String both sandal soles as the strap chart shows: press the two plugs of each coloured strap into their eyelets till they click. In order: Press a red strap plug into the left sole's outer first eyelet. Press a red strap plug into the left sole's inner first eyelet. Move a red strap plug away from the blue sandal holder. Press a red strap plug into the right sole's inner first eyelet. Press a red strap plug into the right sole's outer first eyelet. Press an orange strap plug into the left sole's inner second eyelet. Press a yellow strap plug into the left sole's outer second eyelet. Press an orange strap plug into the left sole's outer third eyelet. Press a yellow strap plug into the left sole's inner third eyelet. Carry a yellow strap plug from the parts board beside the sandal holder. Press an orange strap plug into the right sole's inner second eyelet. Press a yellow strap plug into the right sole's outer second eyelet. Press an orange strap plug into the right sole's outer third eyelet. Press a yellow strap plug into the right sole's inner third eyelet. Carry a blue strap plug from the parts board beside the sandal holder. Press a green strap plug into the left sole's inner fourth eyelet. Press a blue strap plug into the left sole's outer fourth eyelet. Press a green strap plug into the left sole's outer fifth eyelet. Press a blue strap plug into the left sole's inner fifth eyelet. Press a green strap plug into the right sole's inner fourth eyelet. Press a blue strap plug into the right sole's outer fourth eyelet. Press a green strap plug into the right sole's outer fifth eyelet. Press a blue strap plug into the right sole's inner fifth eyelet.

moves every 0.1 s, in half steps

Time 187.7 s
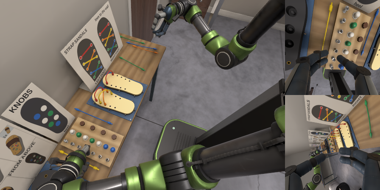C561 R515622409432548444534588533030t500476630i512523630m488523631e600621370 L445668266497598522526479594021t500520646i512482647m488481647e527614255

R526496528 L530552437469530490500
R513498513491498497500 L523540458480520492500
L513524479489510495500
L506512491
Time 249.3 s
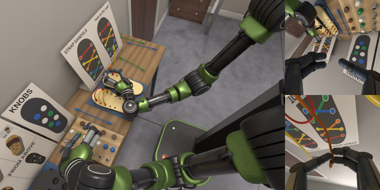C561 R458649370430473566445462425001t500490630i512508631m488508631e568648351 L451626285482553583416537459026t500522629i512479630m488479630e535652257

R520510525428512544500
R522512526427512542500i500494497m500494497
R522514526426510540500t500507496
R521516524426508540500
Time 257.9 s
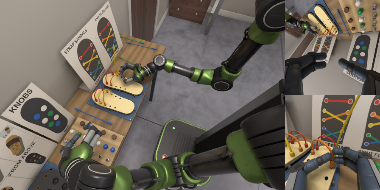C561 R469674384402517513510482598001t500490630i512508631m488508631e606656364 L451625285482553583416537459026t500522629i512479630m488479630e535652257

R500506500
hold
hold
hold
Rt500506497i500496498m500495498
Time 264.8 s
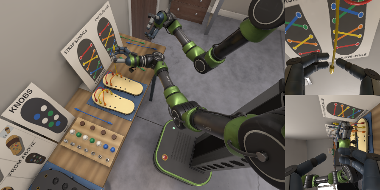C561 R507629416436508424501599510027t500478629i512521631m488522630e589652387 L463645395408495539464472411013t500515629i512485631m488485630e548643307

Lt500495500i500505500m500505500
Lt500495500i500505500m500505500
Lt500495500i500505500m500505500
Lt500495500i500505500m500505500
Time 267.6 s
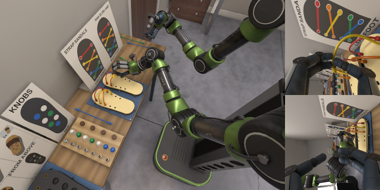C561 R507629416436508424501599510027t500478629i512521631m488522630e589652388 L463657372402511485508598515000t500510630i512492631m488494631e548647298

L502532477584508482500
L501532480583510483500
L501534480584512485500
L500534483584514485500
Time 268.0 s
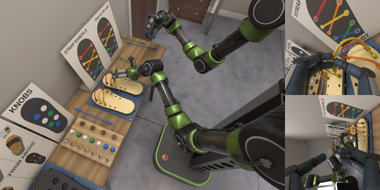C561 R507629416436508424501599510027t500478629i512521631m488522630e589652388 L463663369403526499520578559000t500510630i512493631m488494631e551653284

L500534486585516486500
L501534490584516489500
L502530492578516493500
L500524493564514495500
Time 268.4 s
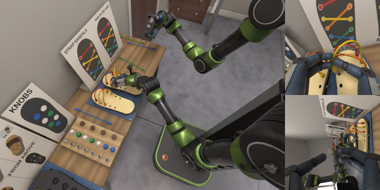C561 R507629416436508424501599510027t500478629i512521631m488522630e589652388 L463669368406528521531540586000t500510630i512493631m488494631e557655270

L500516493548510499500
L499512496532506500500
L501506497520504501500
hold
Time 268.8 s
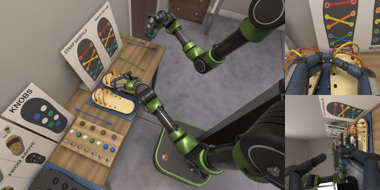C561 R507629416436508424501599510027t500478629i512521631m488522630e589652388 L463671368408523531536519592000t500510630i512493631m488494631e560656265

hold
hold
hold
L503502498494500502500
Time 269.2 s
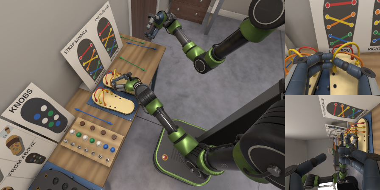C561 R507629416436508424501599510027t500478629i512521631m488522630e589652388 L462672368408523532536517592000t500510630i512493631m488494631e560656265

L502502496488500503500
L502504496484500506500
L501504497486500505500
L501506497
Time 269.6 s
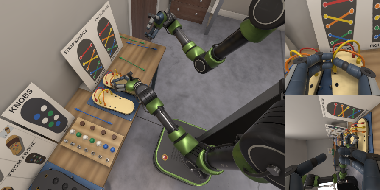C561 R507629416436508424501599510027t500478629i512521631m488522630e589652388 L463673368407523530536526590000t500510630i512493631m488494631e560656265

L499506498
L499508498
L499506498
L501506497
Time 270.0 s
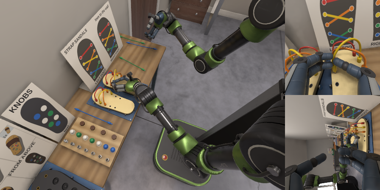C561 R507629416436508424501599510027t500478629i512521631m488522630e589652388 L462674368407523530536526590000t500510630i512493631m488494631e560656266

L502504499
L502504499
hold
hold
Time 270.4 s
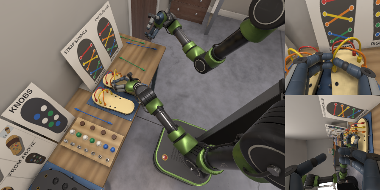C561 R507629416436508424501599510027t500478629i512521631m488522630e589652388 L462674368407523530536526590000t500510630i512493631m488494631e560656266

hold
L501502497t500491494i500507496m500507496
L502504496t500490494i500508496
L502506496
L502508496
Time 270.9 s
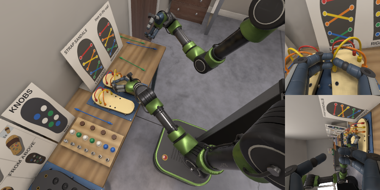C561 R507629416436508424501599510027t500478629i512521631m488522630e589652388 L462675368407523530536526590000t500510630i512493631m488494631e560656266

L502510496
L502512496t500490494
L502516496
L503518498
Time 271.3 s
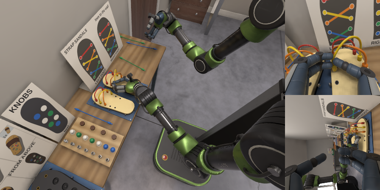C561 R507629416436508424501599510027t500478629i512521631m488522630e589652388 L462676367407523530536526590000t500509630i512493631m488494631e560656266

L503520498m500508496
L503522498
L502524496i500508495
L502526496
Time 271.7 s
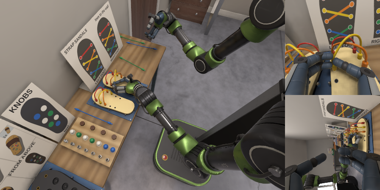C561 R507629416436508424501599510027t500478629i512521631m488522630e589652388 L463677367407522530536526590000t500509630i512493631m488493631e560656266

hold
Lt500491494
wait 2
Rt500498502i500502502m500502502
Rt500486511i500513511m500513511
Rt500467517i500532517m500532517
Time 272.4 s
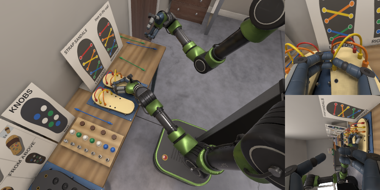C561 R507629416436508424501599510033t500475633i512524634m488524634e589652388 L462678368407522530535526590000t500509630i512493631m488493631e559656266

Rt500455514i500541514m500541514
Rt500462506i500536506m500536506
hold
Rt500490498i500513498m500513498
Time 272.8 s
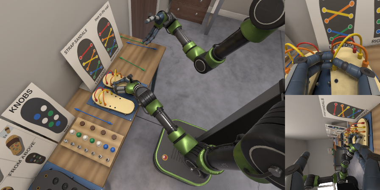C561 R507629416436508424501599510121t500429646i512567648m488567648e589652388 L462678368407522530535526590000t500509629i512493631m488493631e559656266

Rt500496499m500507499
hold
Rt500509500i500491500m500490500 L505512497t500493495i500506497m500506497
Rt500513500i500488500m500488500 L504502495t500501498i500498499m500498499
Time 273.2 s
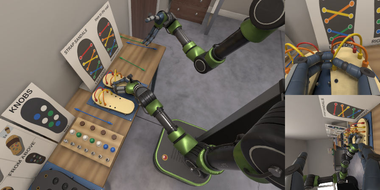C561 R507629416436508424501599510126t500427646i512571647m488572647e589652388 L462678368407522530535526590000t500509629i512493631m488493631e559656266

Rt500512500i500488500m500489500 L505498497t500510500i500489500m500489500
Rt500511500i500489500m500490500 Lt500514500i500486500m500488500
Rt500511500i500489500m500489500 L507498496t500514501i500486500m500487501
Rt500511500i500489500m500489500 L510494493t500507500i500492500
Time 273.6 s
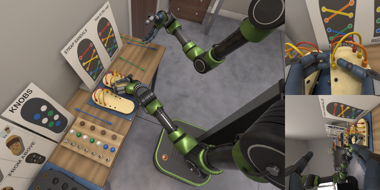C561 R506629416436508424501599510097t500442646i512556647m488557647e589652388 L463678367408523530536526590021t500520629i512482631m488483631e560656265

Rt500511500i500489500m500489500 L519494492t500502500i500497500m500496500
Rt500511500i500489500m500489500 L531494489
R493504486505498497500t500511500i500488500m500489500 L543488485
R481514465510496491500t500511500i500488500m500489500 L554480480
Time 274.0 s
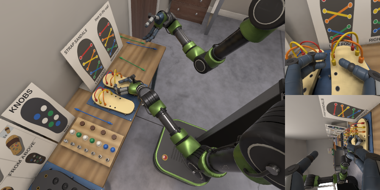C561 R507629416436508424501599510074t500454646i512544647m488545647e589652388 L466677366407523530536526590027t500523629i512478631m488479631e562656263

R461526435522492483500t500512500i500488500m500488500 L543468466505498489500
R443538408531488474500t500512500i500488500m500488500 L517452447515494466500
R431544390538484470500t500512500i500488500m500488500 L489440430525492444500
R425550382543484466500t500513500i500487500m500487500 L470436424532494433500
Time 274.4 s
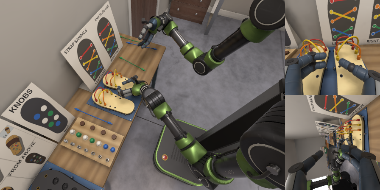C561 R498635402443528423512596526043t500469646i512529647m488530647e586652385 L472670358411535530537515592027t500523629i512478631m488479631e566656257

R426552376545484467500t500506500i500496500m500495500 L466436421535500433500
R429552374546484469500t500505499i500496499m500496499 L467434419540506437500
R433552372546486471500t500504500i500496500m500496500 L471430411542512440500
R436554372544488473500t500505499i500496499m500496499 L475428401546514443500
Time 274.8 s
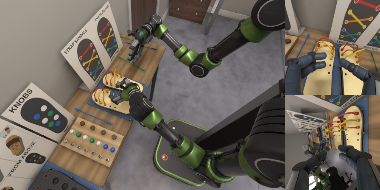C561 R486645382459557429525582551028t500478645i512522646m488523647e581652381 L466660345431559542537480590027t500523629i512478631m488479631e567656259

R437556371545490474500t500509497i500493498m500493498 L477430388547516442500
R439556370545490474500t500502500i500499500m500499500 L477436376550516438500
R441556369545492474500t500505498i500496499m500496499 L477438366551518436500
R439556367545492474500t500497502i500501501m500500501 L475438360551520436500
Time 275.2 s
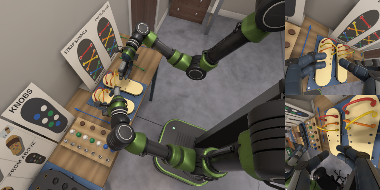C561 R476655360473579445533561572018t500483644i512518646m488519646e573650376 L463649326458563566532442575027t500523629i512478631m488479631e560656263

R441554366547492473500t500497501 L477434359550522438500
R442550363548494475500 L480430359547526442500
R447546360551494475500 L485434370545524448500
R450540355550496478500 L491442386540522456500
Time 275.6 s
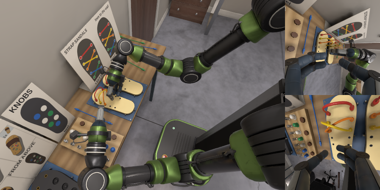C561 R466665338489594469537533587021t500481645i512518646m488519646e560645367 L460637303489550586516416551027t500523629i512478631m488479631e544654259

R462536362548496482500 L496456408533516466500
R473536378543498488500 L497470432525512473500
R486536411534498494500 L500484457517508482500
R494538444522500497500 L501492480
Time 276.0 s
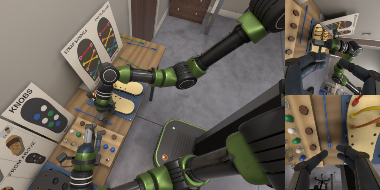C561 R460672317499600495537505593021t500480645i512518646m488519646e549638354 L460631289503535594504406535027t500523629i512478631m488479631e537652254

R499530474512500499500
R503520491
R503506498
L503498501
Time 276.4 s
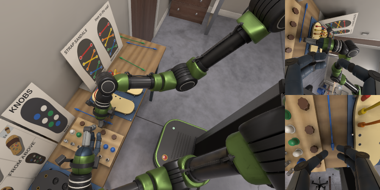C561 R460676314500600500537500593021t500480645i512518646m488519646e549637351 L460631288505534594503406534027t500523629i512478631m488479631e536652254

hold
hold
hold
hold
R503498505 L503498505
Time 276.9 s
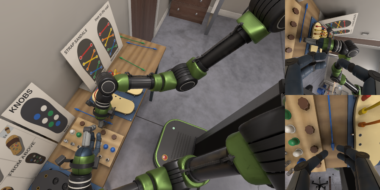C561 R460676314500600500537500593021t500480645i512518646m488519646e549637351 L460631288505534594503406534027t500523629i512478631m488479631e536652254

L504498507
R503498505
hold
hold
hold
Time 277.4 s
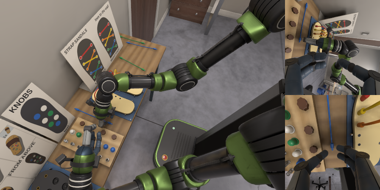C561 R460676314500600500537500593021t500480645i512518646m488519646e549637351 L460631289505534594503406534027t500523629i512478631m488479631e536652254

R504520502
R507542503
R507556503
R504552502
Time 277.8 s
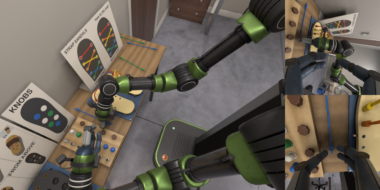C561 R460683315500600500537500593021t500480645i512518646m488519646e550638352 L460631289505534594503406534027t500523629i512478631m488479631e536652254

R503536501
R503524501
R503512501
hold
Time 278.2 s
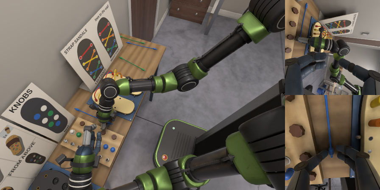C561 R460687314500600500537500593021t500481645i512518646m488519646e551639352 L460631289505534594503406534027t500523629i512478631m488479631e536652254

hold
hold
Rt500504500i500496500m500495500
hold
Rt500504500i500496500
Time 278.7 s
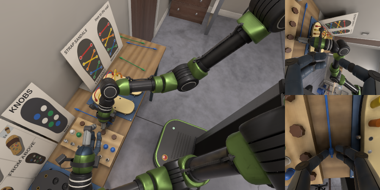C561 R460687314500600500537500593015t500483645i512515646m488515646e551639352 L460631289505534594503406534027t500523629i512478631m488479631e536652254

R503502501t500504500i500495500m500495500
Rt500504500m500495500
Rt500504500i500495500
Rt500505500i500495500m500495500
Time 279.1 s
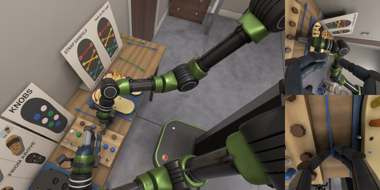C561 R460687314499600500537501593008t500486645i512511647m488511646e551639352 L460631289505534594503406534027t500523629i512478631m488479631e536652254

Rt500499500i500500499m500495500
Rt500499500i500501500m500498500
Rt500504499i500497499m500498499
Rt500508497i500494498m500497498
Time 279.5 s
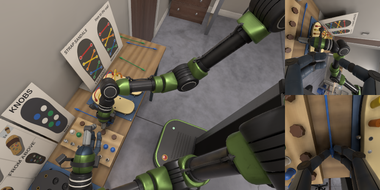C561 R460687314499600500537501593007t500486646i512511647m488509647e551639352 L460631289505534594503406534027t500523629i512478631m488479631e536652254

Rt500509497i500493498m500496498
Rm500495498
hold
hold
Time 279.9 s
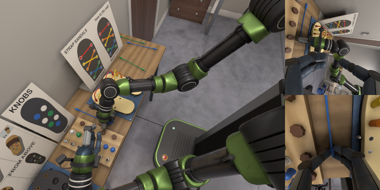C561 R460687314499600500537500593005t500488645i512510646m488509646e551639352 L460631289505534594503406534027t500523629i512478631m488479631e536652254

hold
R504500502
R504496502
R504488502
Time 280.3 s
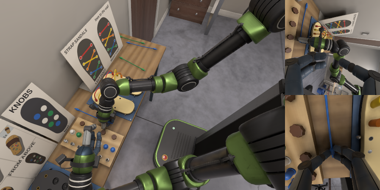C561 R460687314499600500537500593005t500488645i512510647m488509646e551639352 L460631289505534594503406534027t500523629i512478631m488479631e536652254

R504476502
R507462500
R511452498
R512456497
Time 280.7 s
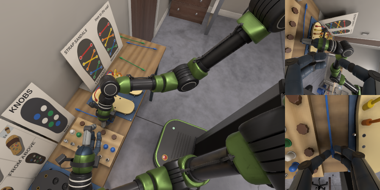C561 R461681314499600500537500593005t500488645i512511647m488509646e551639352 L460631289505534594503406534027t500523629i512478631m488479631e536652254

hold
hold
R503496501
hold
hold
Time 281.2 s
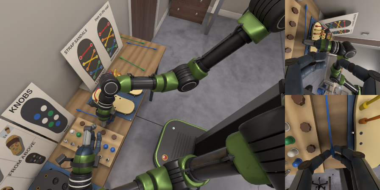C561 R462679314500600500537500593005t500488645i512511647m488509646e551639351 L460631289505534594503406534027t500523629i512478631m488479631e536652254

R511476498501500502500
R521452495503500508500
R542426491509504520500
R561414490515506533500
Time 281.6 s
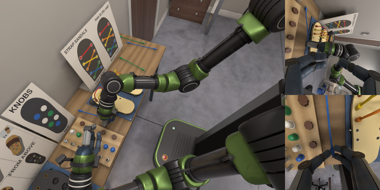C561 R464673313495600502537500593005t500488645i512511647m488509646e554641351 L460631289505534594503406534027t500523629i512478631m488479631e536652254

R575414493518508541500
R579424500520508544500t500506498i500493497
R583436512520508544500
R587442526520508544500
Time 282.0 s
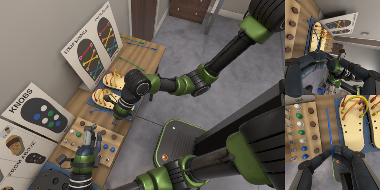C561 R476659313471595513541500591005t500488645i512510647m488509646e569648351 L460630289505534594503406534027t500523629i512478631m488479631e536652254

R594448550519506538500
R600452573516506530500
R597460594511504519500
R590470608
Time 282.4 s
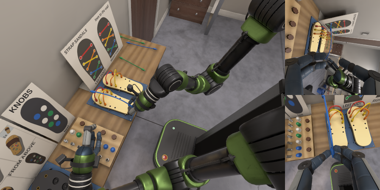C561 R492651323453586522544501590005t500488645i512510647m488509646e588654357 L460631289505534594503406534027t500523629i512478631m488479631e536652254

R580482619
R571490626
R562498632
R555506635
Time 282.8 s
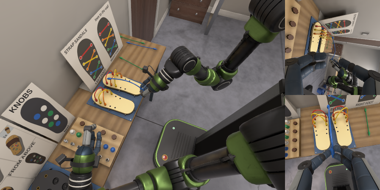C561 R504648344452585523544501590005t500488645i512510647m488509646e603656365 L460631289505534594503406534027t500523629i512478631m488479631e536652254

R544514637
R535524638
R522536637
R510550633
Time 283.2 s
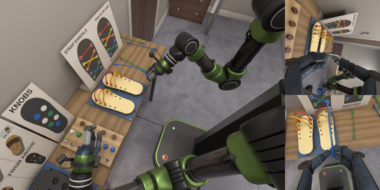C561 R510652367452585523544501590005t500488645i512510647m488509646e614655364 L460630289505534594503406534027t500523629i512478631m488479631e536652254

R495564622497502492500
R482576609492502481500
R475580584486500468500
R473580559481500462500
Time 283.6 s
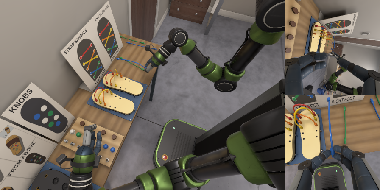C561 R508664386460590519545500590005t500488645i512510647m488509646e608656363 L460630289505534594503406534027t500523629i512478631m488479631e536652254

R477576537478500457500
R484576523478500457500
R492576513481500462500
R501572504487500470500
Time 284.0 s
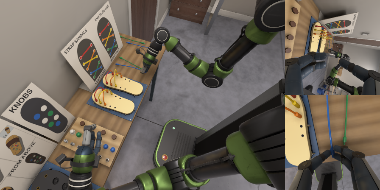C561 R505678391484598507544501590005t500488645i512510647m488509646e595655369 L460631289505534594503406534027t500523629i512478631m488479631e536652254

R507560500492500481500
R511544498
R508526497
hold
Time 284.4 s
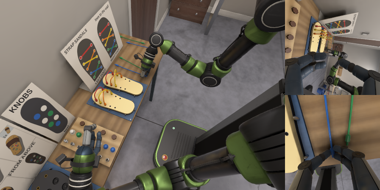C561 R506687391492600504544500590005t500488645i512510646m488509646e594655369 L460631289505534594503406534027t500523629i512478631m488479631e536652254

hold
hold
hold
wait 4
Rt500503499i500496499m500497499
